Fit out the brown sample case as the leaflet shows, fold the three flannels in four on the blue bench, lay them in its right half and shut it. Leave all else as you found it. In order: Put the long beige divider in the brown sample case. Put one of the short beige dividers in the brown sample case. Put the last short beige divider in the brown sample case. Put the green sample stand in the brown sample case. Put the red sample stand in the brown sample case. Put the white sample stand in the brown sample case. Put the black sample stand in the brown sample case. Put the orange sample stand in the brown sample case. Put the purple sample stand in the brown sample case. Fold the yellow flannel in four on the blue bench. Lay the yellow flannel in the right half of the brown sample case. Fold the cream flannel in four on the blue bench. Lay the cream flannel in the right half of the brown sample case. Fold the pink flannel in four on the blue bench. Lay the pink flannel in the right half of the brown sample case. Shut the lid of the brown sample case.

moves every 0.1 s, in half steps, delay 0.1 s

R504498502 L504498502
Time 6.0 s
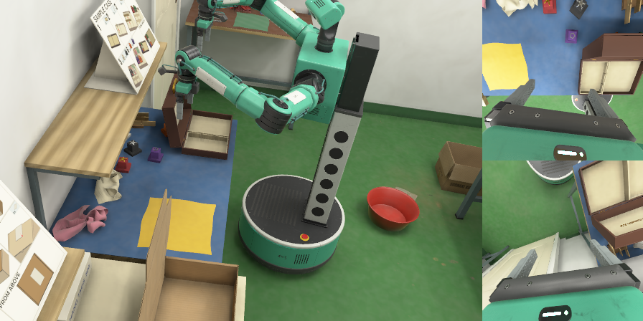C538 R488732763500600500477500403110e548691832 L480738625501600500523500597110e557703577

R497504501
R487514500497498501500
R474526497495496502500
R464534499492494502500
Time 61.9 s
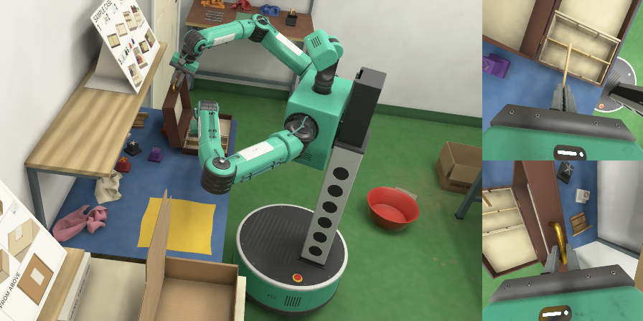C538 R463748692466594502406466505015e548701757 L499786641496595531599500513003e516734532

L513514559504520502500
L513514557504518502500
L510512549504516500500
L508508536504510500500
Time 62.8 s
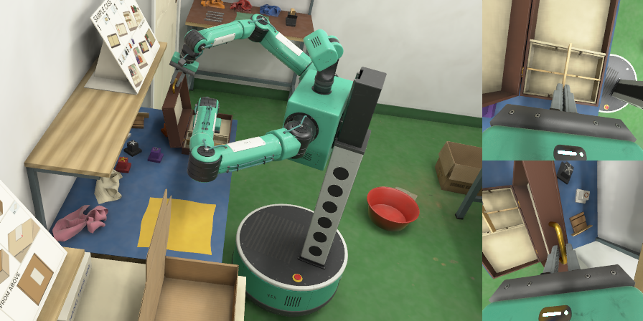C538 R463748692466594502406466505015e548700757 L502791657502594534600500494003e504735546

hold
hold
R503498504
L504498502
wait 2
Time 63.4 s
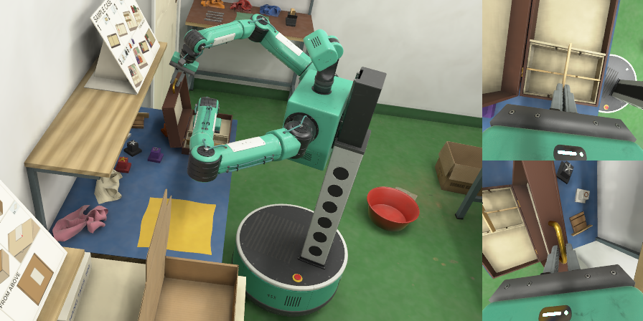C538 R463748692466594502406466505015e548701757 L502791657502594534600500494003e504735546

hold
L497500501
L492500502
L489500503
L486502504
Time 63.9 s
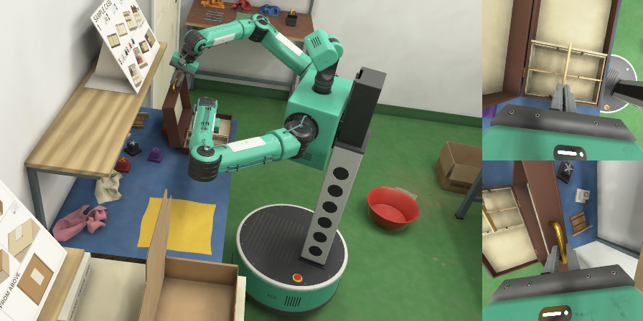C538 R463748692466594502406466505015e548701757 L500791657502594534600500494003e504735546

L485504503
L485504503
L487506502
L490508501499498502500
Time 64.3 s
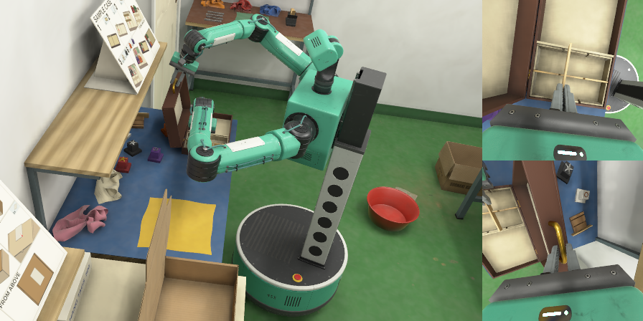C538 R463748692466594502406466505015e548701757 L497792658502594534600500494003e503736547

L493508501e497498505
L496504503
L499502502
hold
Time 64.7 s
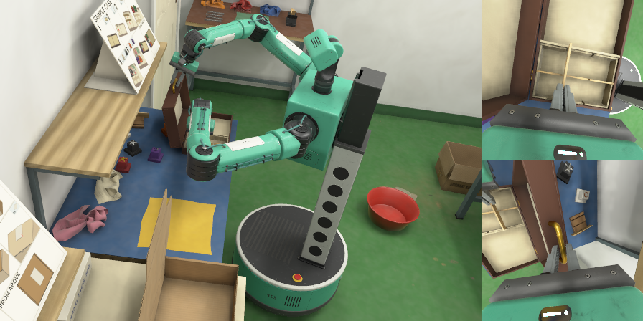C538 R463748692466594502406465505015e548700757 L495794658501594534600500495003e503736547

L502498501
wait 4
L502500501
L502504501
L502506501
